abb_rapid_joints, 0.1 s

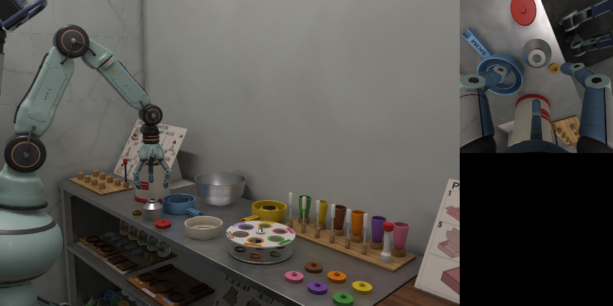R joints 17 10 121 5 40 -140, 360 -111 127, 0 0 -100, -49 87 0, 89, tips 0 -53 147, 46 26 147, -46 26 147. Torso joints 214. Base. Camera -517 -1433 567, 68 71 -20, 72 -69 1
MoveAbsJ [16.7,9.6,120.7,4.8,40.1,-139.8], vmax, fine, tool0;
g_MoveTo 89.4;
Set_thumb [0.0,-52.7,146.8];
Set_index [45.7,26.3,146.8];
Set_middle [-45.6,26.4,146.7];
Set_torso [214.2];
Set_base [0.0,0.0,0.0];

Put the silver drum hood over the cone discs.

MoveAbsJ [19.3,11.1,122.9,5.3,36.4,-142.9], vmax, fine, tool0;
Set_thumb [0.0,-52.8,146.8];
Set_index [46.0,26.9,146.9];
Set_middle [-45.9,26.5,146.7];
Set_base [0.1,0.1,0.0];
